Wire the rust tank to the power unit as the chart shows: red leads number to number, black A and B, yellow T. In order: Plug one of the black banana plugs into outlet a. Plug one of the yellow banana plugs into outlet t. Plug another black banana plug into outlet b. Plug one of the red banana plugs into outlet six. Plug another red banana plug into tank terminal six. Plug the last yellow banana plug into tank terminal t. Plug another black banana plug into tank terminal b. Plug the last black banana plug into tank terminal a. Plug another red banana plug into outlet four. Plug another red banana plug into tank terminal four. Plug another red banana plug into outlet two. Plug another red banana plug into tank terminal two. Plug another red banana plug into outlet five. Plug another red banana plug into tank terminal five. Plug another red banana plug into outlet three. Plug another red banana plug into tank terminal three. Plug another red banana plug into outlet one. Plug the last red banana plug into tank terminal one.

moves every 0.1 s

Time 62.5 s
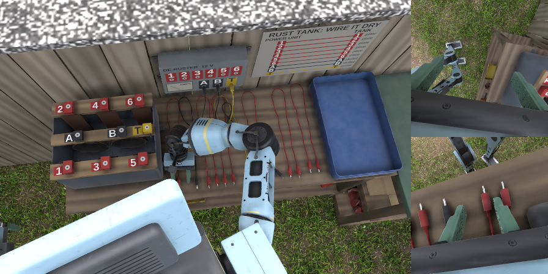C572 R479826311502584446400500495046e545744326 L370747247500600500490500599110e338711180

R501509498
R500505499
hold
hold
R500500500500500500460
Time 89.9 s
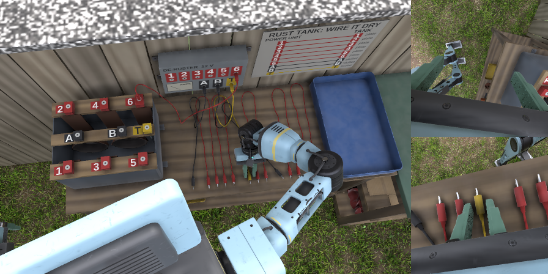C572 R546828318507584446401499487023e591741303 L370747248500600500490500599110e338712180

R500502500
hold
R500500500
R500500500501501500478
hold
R500500500500500500500
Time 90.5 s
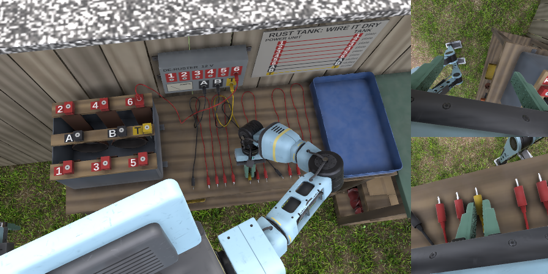C572 R546828318506584447401499488011e591741303 L370747247500600500490500599110e338712180

hold
R500499500
R500494500
R500488500500500501500
R499477500500498505500
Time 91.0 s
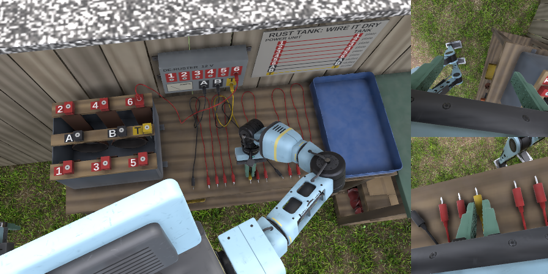C572 R546824318505584446401498487011e592740302 L370747248500600500490500599110e338712180

R498466500500497510500
R494456502501495518500
R490451503502492525500
R484449504502491529500
R478447506503491530500
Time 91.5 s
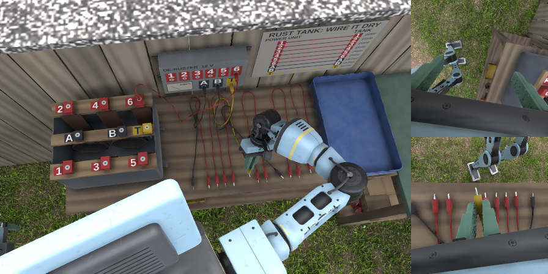C572 R542802320481583448410464475011e601732292 L370747247500600500490500599110e338712180

R473447509505491530500
R468448510506491529500
R463450511507492528500
R460452512508493526500
R458454514510494525500
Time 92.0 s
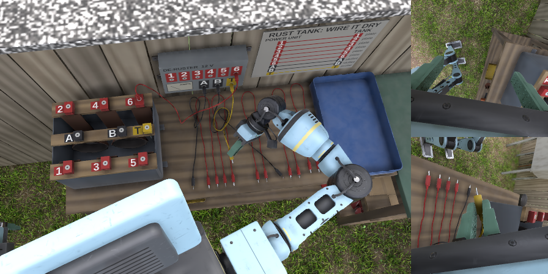C572 R521771326445569453449428454011e601729291 L370747248500600500490500599110e338712180

R456456515511494524500
R454460515511495521500e488497518
R452463515512496520500
R450465516513496518500
R449470516514496516500
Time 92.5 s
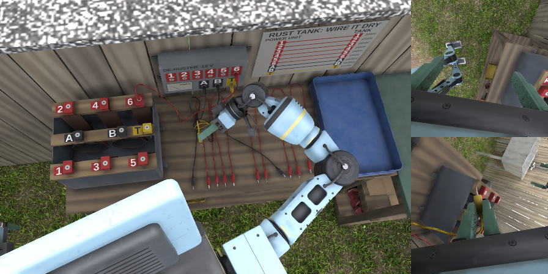C572 R495750334426555461482428433011e593729302 L370747247500600500490500599110e338711180

R448472517516497515500
R446476517518497514500
R445483517521497512500
R444491518523497510500e468499523
R447502517526496508500e469499520
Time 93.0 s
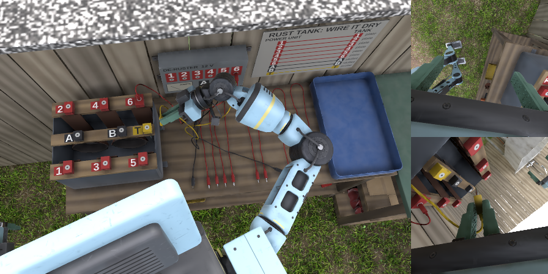C572 R465740343417549474502457410011e577729315 L370747248500600500490500599110e338711180

R454515516528495506500
R466528512527496503500
R477536509525497501500
R487536506518497500500
R493532505509498499500
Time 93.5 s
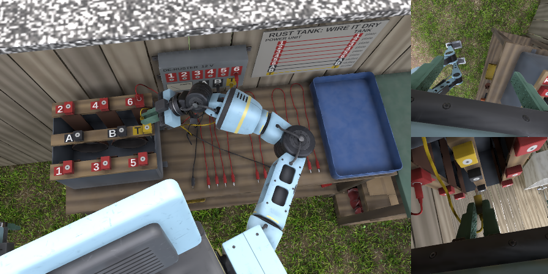C572 R451756348416553489511497401011e567733321 L370747247500600500490500599110e338711180

R497523504504500499500
R498514503
R499507501
hold
hold
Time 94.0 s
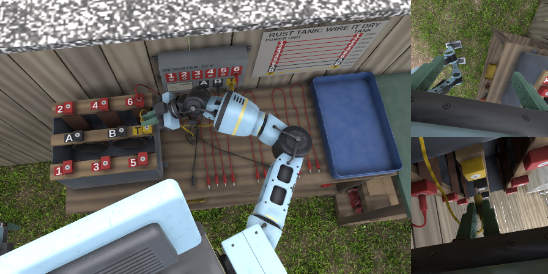C572 R450761349416554491511499401011e566735321 L370747248500600500490500599110e338711180

hold
hold
R501500500
R501501500
R502503499
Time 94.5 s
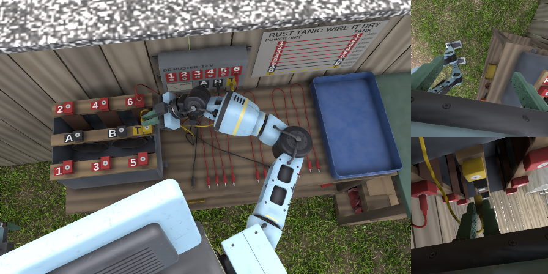C572 R450761349416554491511499401011e566736321 L370747248500600500490500599110e338711180

R503504499
R503505499501500500500
R503505499
R502505499
R501505500
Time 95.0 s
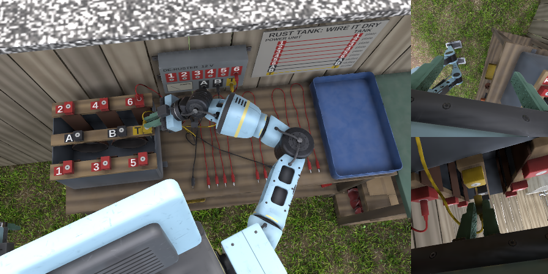C572 R451764349416554491511500401011e567736320 L370747247500600500490500599110e338711180

R501506500
R501506500
R500505500
R500507500
R500508501
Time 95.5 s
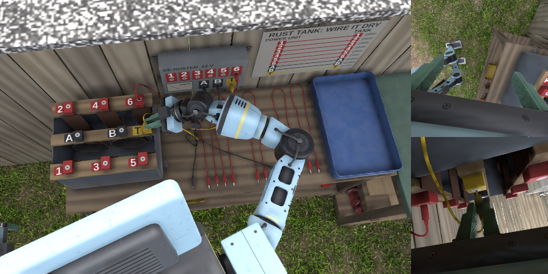C572 R452766349416554491511500401011e568738320 L370747247500600501490500599110e338711180

R500509501
R500508501
R500510501
R500512501
R500514501
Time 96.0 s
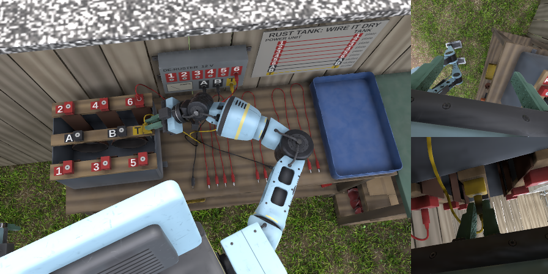C572 R452769349416553491511500401011e568739320 L370747247500600500490500599110e338711180

R500513501
R500513501
R500514501
R500501502500500500500
R500501501500500498500
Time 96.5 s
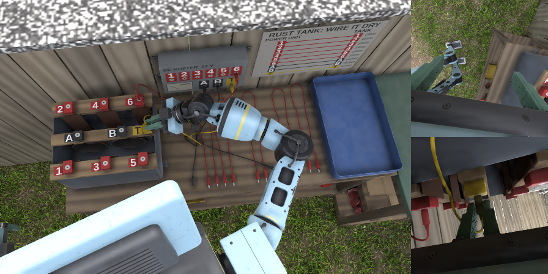C572 R452769349415552491511500401011e568740319 L370747247500600500490500599110e338712180

hold
hold
hold
hold
hold
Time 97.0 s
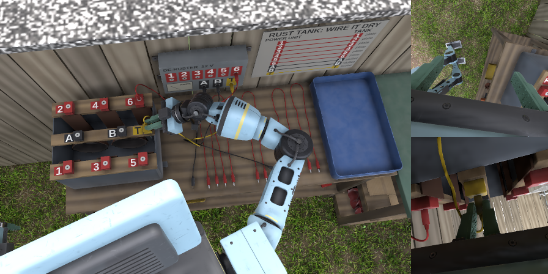C572 R452769349416553491511501401011e568739320 L370747247500600501490500599110e338711180

hold
R501501501500500499500
R501500501500500498500
R501499501
R501498501
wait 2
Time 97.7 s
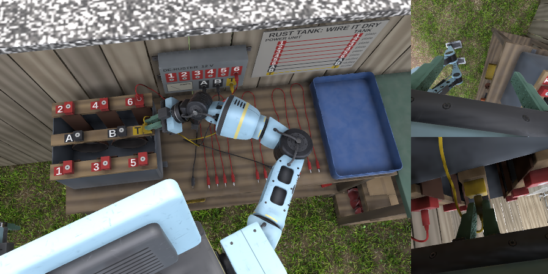C572 R452769349417554490511500401011e567739320 L370747247500600500490500599110e338711180

R501498501500500500511
hold
hold
hold
R501498499
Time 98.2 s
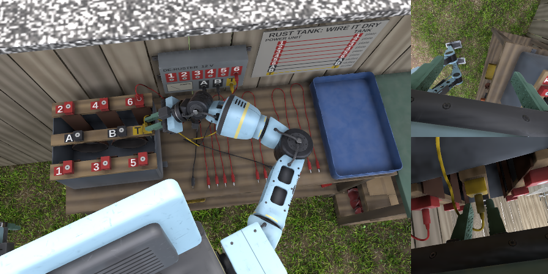C572 R452768349417554490511500401022e567739320 L370747248500600500490500599110e338711180

R505495500
R511488501500501499500
R517480501500501498500
R523472501499501493500
R527465500498502487500
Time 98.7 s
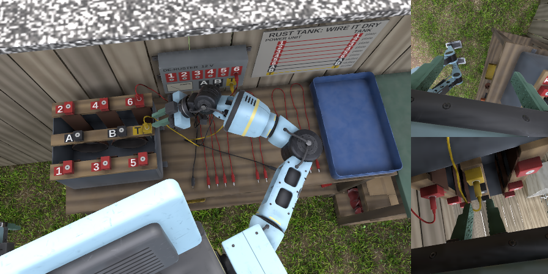C572 R461757349421561492509498400022e572734318 L370747248500600500490500599110e338711180

R535464498498504481500
R543470496497504477500
R551481494497504475500
R557493491497505475500e512481491
R560505489497505475500e516486488
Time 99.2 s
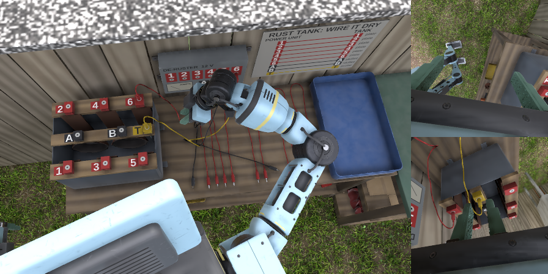C572 R487746346453588494498492400022e578721315 L370747248500600500490500599110e338711180

R560514489497504476500
R557522489497504478500
R554528489497504479500
R553532488497503480500
R551535488497503481500 L500500500
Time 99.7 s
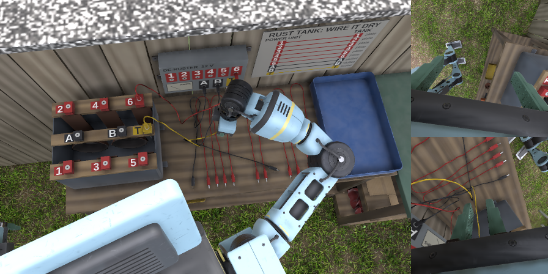C572 R515758341485599492488491401022e588722307 L370747248500600500490500599110e338711180

R548538488497503481500
R546539489497503481500
R544541490498503482500
R542542490498503483500
R539543490498503483500
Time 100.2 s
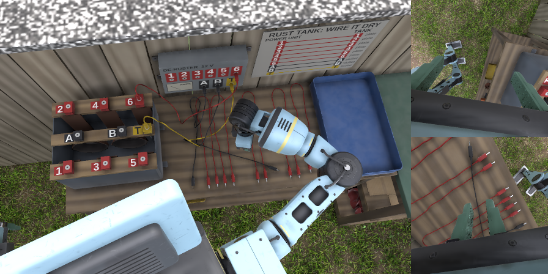C572 R542782335521597487478492403022e595727300 L370747247500600500490500599110e338711180

R536544491498504482500
R534546491498504482500
R531547492498503482500
R527546493498503482500e489509512
R521543494499503483500
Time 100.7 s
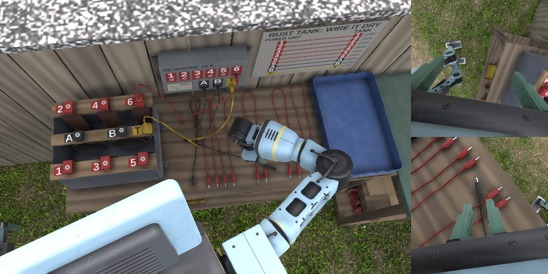C572 R559808330551584481469497405022e593733302 L370747247500600500490500599110e338711180

R515534496499503487500
R509523496499502491500
R505513498500501495500
R502505499500500498500
hold
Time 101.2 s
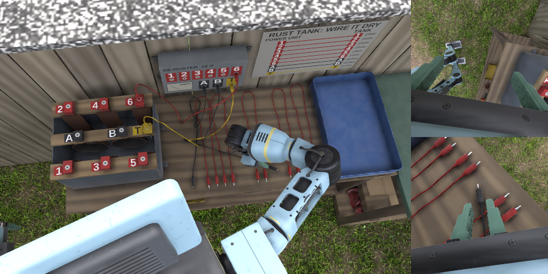C572 R563817329561577479467500406022e588737306 L370747248500600500490500599110e338711180

hold
hold
R507508498
R515516496
R517521494499501500500
R514520495
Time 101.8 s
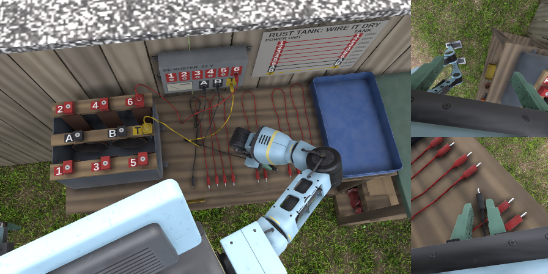C572 R567823328561577478466500406022e589738305 L370747247500600500490500599110e338711180

R509516497
R504512499
hold
R500502500
R500500500
hold
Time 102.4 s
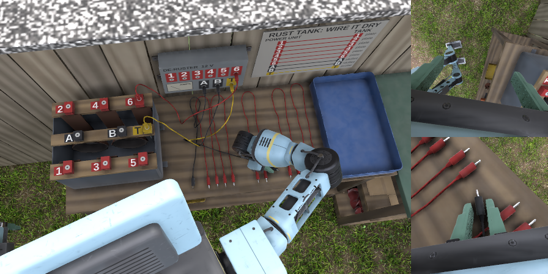C572 R570828327561576478466500406022e589740305 L370747247500600500490500599110e338711180

R500500500500500500478
hold
hold
hold
R500499500
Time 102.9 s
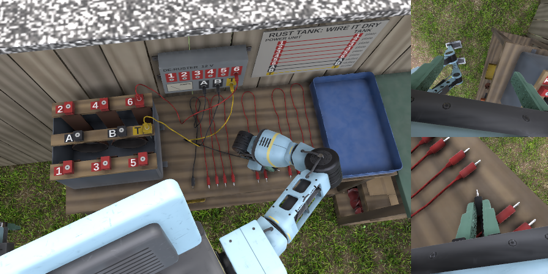C572 R570828327561576478466500406012e589740305 L370747248500600500490500599110e338711180

R500495500
R500488500501500501500
R499478500501500504500
R497468500501501508500
R492459500502501514500
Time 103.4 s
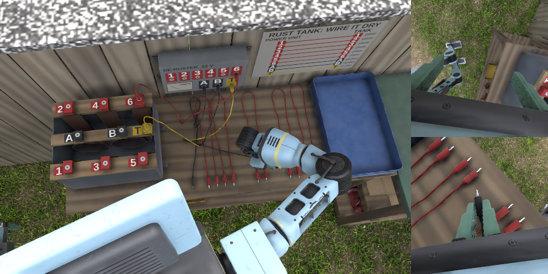C572 R569816327553582479466498406012e594735300 L370747248500600500490500599110e338711180

R487453502503501520500
R479450503504501523500
R473452503503502524500
R466453505503502523500
R462455506503502522500
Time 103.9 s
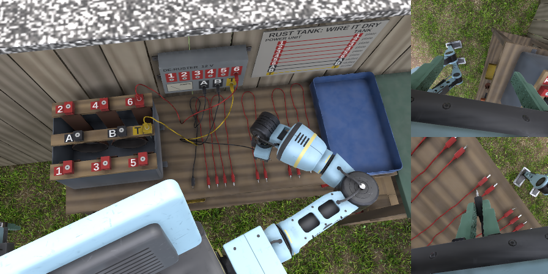C572 R557792328518597484466491406012e605729286 L370747247500600500490500599110e338711180

R458458506504502520500
R456460507504502519500
R453462507503502518500
R451464507503503517500
R450467508503503516500
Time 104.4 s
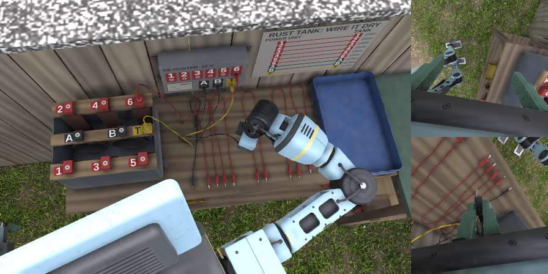C572 R529768332480598492466485407012e603727290 L370747248500600500490500599110e338711180

R449468508503502515500
R448470508504502514500e485492521
R447472508504503513500e483489522
R447474508504503512500e481489523
R446476508504502511500e477492524
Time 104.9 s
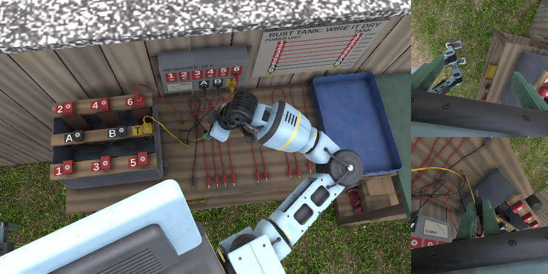C572 R500753336457590500466483408012e593722302 L370747247500600500490500600110e338711180

R446477508504502511500e475491524
R445479508504503510500e472490523
R445482508504503509500e469489523
R444485509505503509500
R443488509506503508500
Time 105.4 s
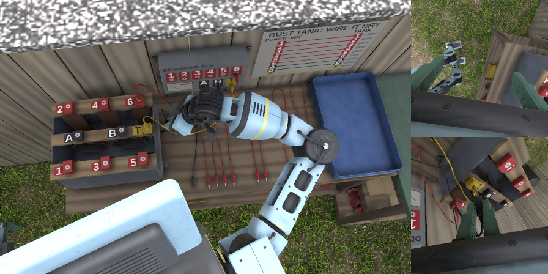C572 R470742341442581509464484408012e576717315 L370747248500600500490500599110e338711180

R443491509506503507500
R442496509507503507500
R443502509507503507500
R447512509508503506500e461499513
R453521509509503505500
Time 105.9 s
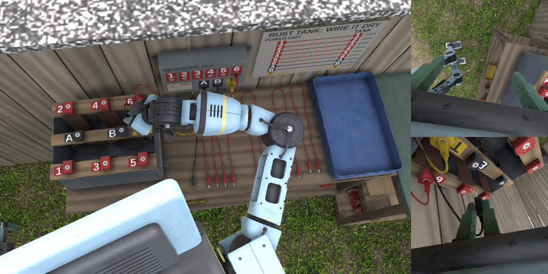C572 R442742344434572520462490408012e554715325 L370747248500600500490500600110e338711180

R465529507509503504500
R477534506508502503500
R487534506506501501500
R494528506
R497520505502500500500
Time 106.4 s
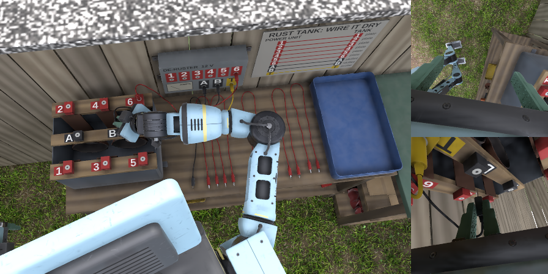C572 R429759348432567529460499408012e544722328 L370747248500600500490500599110e338712180

R498513504
R500506503
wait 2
R500500500
hold
R500501499
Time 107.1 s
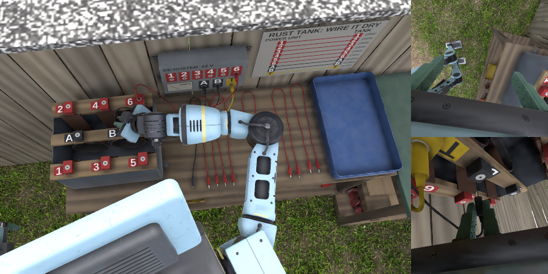C572 R429761349432566530460500408012e544724328 L370747248500600500490500599110e338712180

R501502497
R501503496
R501503496
R501503496
R502503496
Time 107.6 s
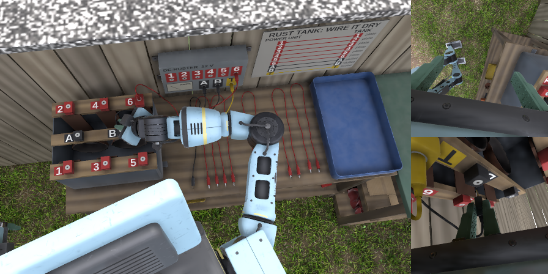C572 R429763347432566530460500408012e545725328 L370747248500600500490500599110e338712180

R502503496
R501504497
R500505498e500499500
R500505499
R500504500
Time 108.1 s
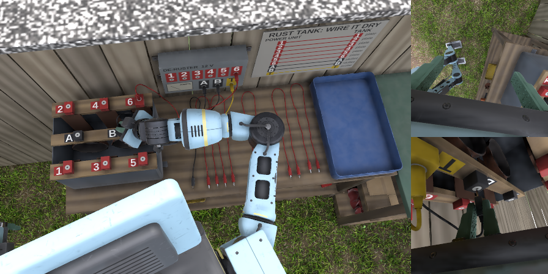C572 R430765345432566530460500408012e545725328 L370747247500600500490500599110e338712180

R500506500
R500506500
R500507500
R501508500
R501509500
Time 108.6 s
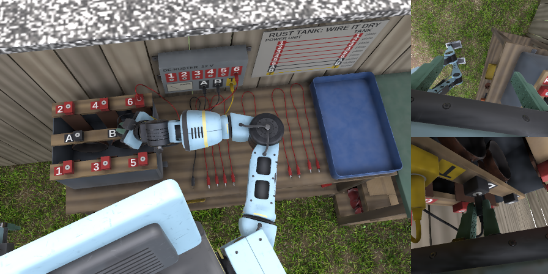C572 R430767345431566530460500408012e545727328 L370747247500600500490500599110e338712180

R501508500
R501510500
R500512501
R500513501
R500514501
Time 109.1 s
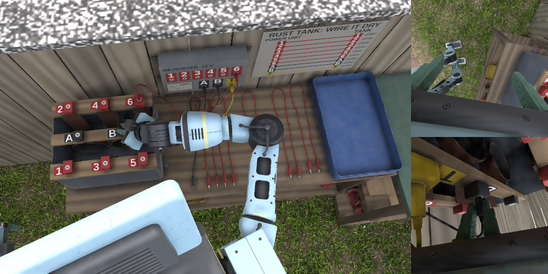C572 R430769345430565530460500408012e545728328 L370747247500600500490500599110e338712180

R501512501
hold
hold
R501505501
R501499500
R500498500
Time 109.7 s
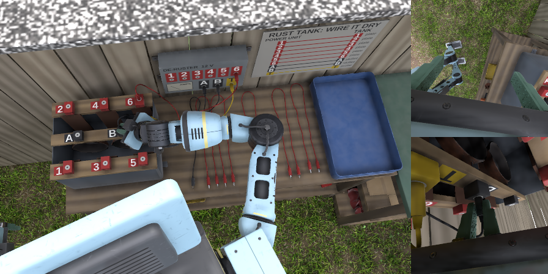C572 R430769345431566530460500408012e545728328 L370747248500600500490500599110e338712180

hold
R501498500
hold
R500500500
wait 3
R500500500500500500510
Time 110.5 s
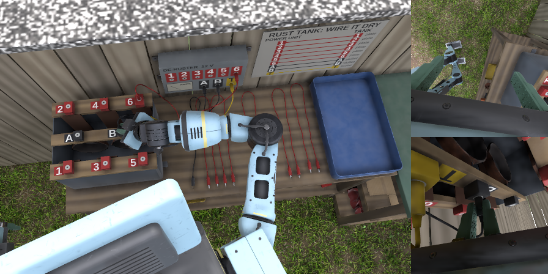C572 R430769345432566530460500408012e545728328 L370747248500600500490500599110e338712180

hold
hold
hold
hold
R503497499
R507491497
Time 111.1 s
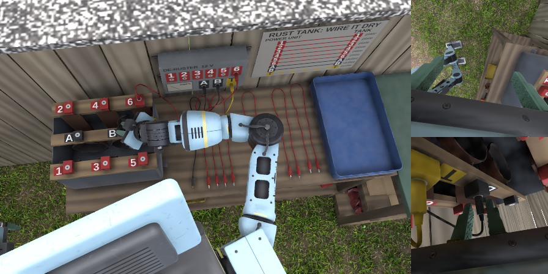C572 R430768345432566530460500408022e545728328 L370747248500600500490500599110e338712180

R511483495499501500500
R515476493497502498500
R519469491493505495500
R522464487488509491500e506469496
R528468482483512488500
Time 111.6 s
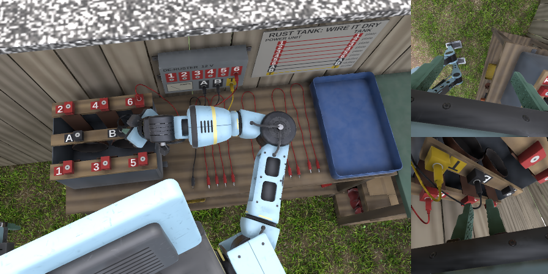C572 R441752340441576527450492414022e550718326 L370747248500600500490500599110e338711180

R534477476480513485500
R539495472479514484500
R541509469479515484500
R542524469479515485500
R541532471481514486500e516507497
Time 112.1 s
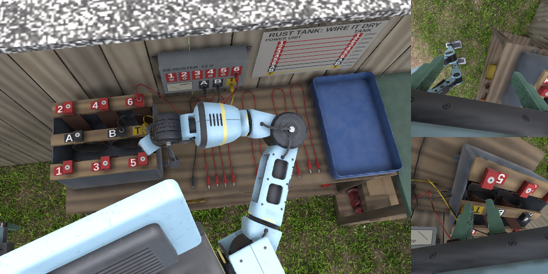C572 R462755325470595506425480436022e555712324 L370747247500600500490500599110e338711180

R538540473482512486500e515511498
R535544475483511487500e513514498
R532546479484511488500
R529547481485511489500
R526551484484511489500
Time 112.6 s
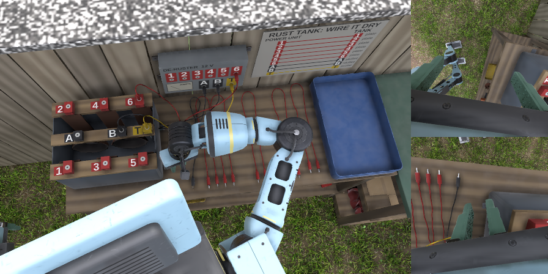C572 R480780313490598481410483460022e562720323 L370747247500600500490500599110e338712180

R523551487485511489500
R520553491485511488500
R517552495485511489500e493522502
R512549500485510490500
R508545504487509490500
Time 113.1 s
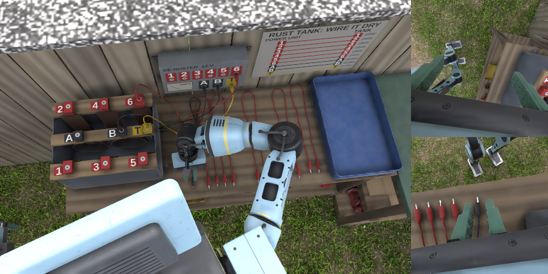C572 R489805310502590456402493481022e561734323 L370747247500600501490499599110e338712180

R505534504490508492500
R502521504494505495500
R501510503497502498500
hold
hold
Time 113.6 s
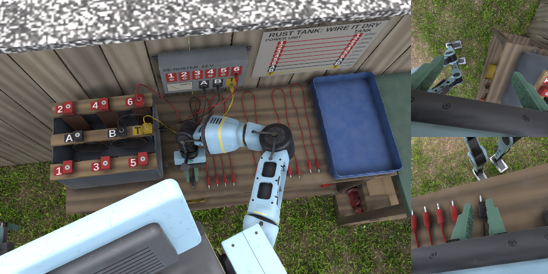C572 R490816311506584446401500489022e557740324 L370747247500600500490500599110e338712180

R500510502501502500500
R500520504501504500500
R501523503500504500500
R500521502500503500500
R500516500
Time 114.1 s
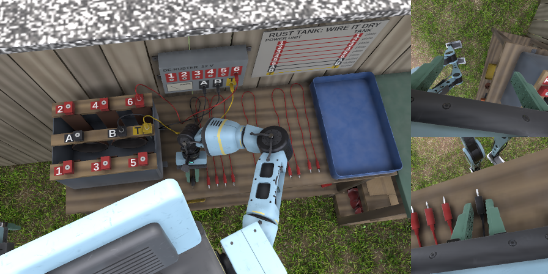C572 R490826312503584446400500495022e556744324 L370747248500600500490500599110e338712180

R500511499
R500505500
R500502500
hold
hold
R500500500500500500478
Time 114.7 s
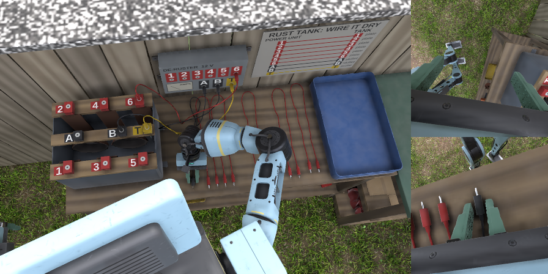C572 R490828312503584446400500495022e555746323 L370747248500600500490500599110e338712180

hold
hold
hold
R500499500
R500495500
R500488500500500501500
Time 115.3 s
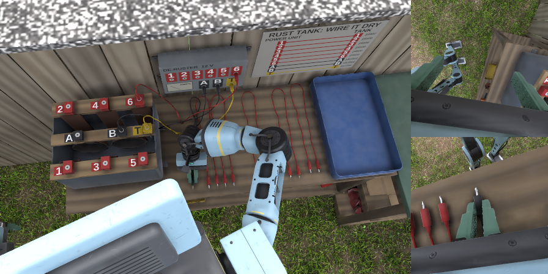C572 R490827312503584446400500495011e555746324 L370747248500600500490500599110e338712180

R499477500500499503500
R499466500500498507500
R497456501501496513500e522480495
R494449502501494519500e527479492
R490446502502492522500
